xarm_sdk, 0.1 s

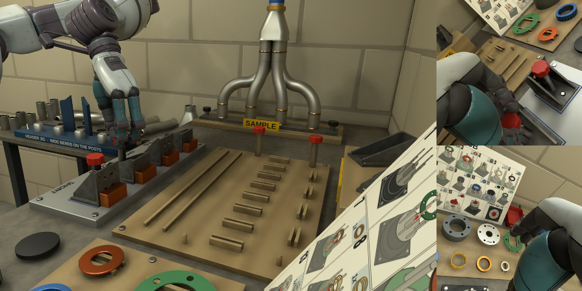R 774 -60 322, 0 0 -100, 100 -1 0, 119, tips 21 -14 152, 30 130 154, 6 130 155. L 583 336 94, -1 2 -100, -100 1 1, 20, tips 22 -37 152, 34 -77 154, 8 -76 154. Base. Camera 1164 32 295, -66 68 -33, 71 70 2
right.set_servo_cartesian([774.0, -59.6, 321.8, -180.0, -0.2, 89.3])
right.set_gripper_position(850)
right.move_thumb(21.3, -13.6, 151.9)
right.move_index(29.9, 129.6, 153.6)
right.move_middle(5.7, 130.3, 154.5)
left.set_servo_cartesian([583.0, 336.3, 93.5, 179.5, 0.9, -90.4])
left.set_gripper_position(141)
left.move_thumb(22.3, -36.7, 152.4)
left.move_index(33.5, -77.3, 154.2)
left.move_middle(8.4, -76.2, 153.8)
base.move(0.0, 0.0, 0.0)

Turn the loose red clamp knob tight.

right.set_servo_cartesian([774.0, -59.9, 321.8, -179.9, -0.1, 89.3])
left.set_servo_cartesian([583.1, 336.2, 93.5, 179.7, 0.4, -108.4])
left.set_gripper_position(35)
left.move_thumb(23.4, -57.1, 145.7)
left.move_index(31.7, -66.3, 150.5)
left.move_middle(8.0, -66.6, 149.8)
base.move(0.1, 0.1, 0.0)
